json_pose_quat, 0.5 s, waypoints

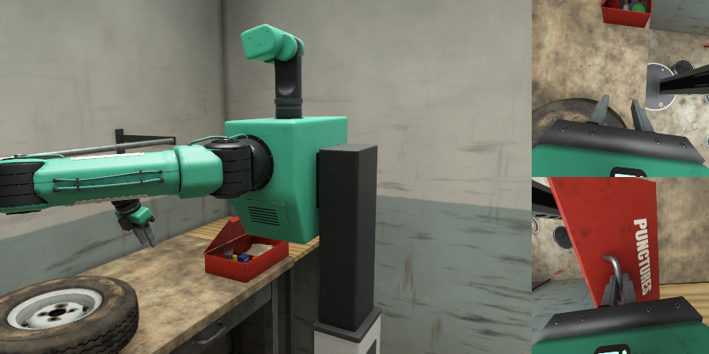R 466 -362 221, -18 -1 -98, 98 0 -18, 10. L 461 150 252, -3 -42 -91, -100 8 0, 41. Base. Camera -490 971 656, 53 -83 -17, -84 -54 -2
{"right": {"position": [0.466, -0.362, 0.221], "rotation": [0.063, -0.705, -0.703, 0.067], "gripper": 0.010}, "left": {"position": [0.461, 0.150, 0.252], "rotation": [0.159, 0.661, -0.719, 0.149], "gripper": 0.041}, "base": [0.000, 0.000, 0.000]}

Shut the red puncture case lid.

{"right": {"position": [0.428, -0.362, 0.192], "rotation": [0.041, -0.705, -0.707, 0.044], "gripper": 0.008}}
